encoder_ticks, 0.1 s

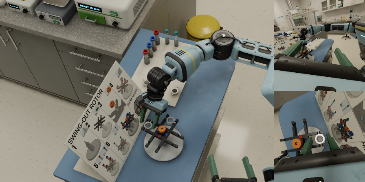R joints 117 33 -89 69 -78 64 -21, 681 -169 1025, 30 42 -85, 81 -59 0, 48. L joints 70 38 -13 120 115 -65 135, 425 116 1226, 6 -100 -7, -93 -3 -37, 110. Torso joints 430. Base. Camera 616 591 2296, 7 -59 -81, -99 4 -11
3384,2427,1037,2830,1164,2779,1812,48,2846,2480,1902,3417,3353,1312,3583,110,430,0,0,2048

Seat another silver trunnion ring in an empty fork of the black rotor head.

3418,2452,1052,2849,1178,2821,1817,48,2846,2480,1901,3418,3352,1312,3583,110,430,0,0,2048
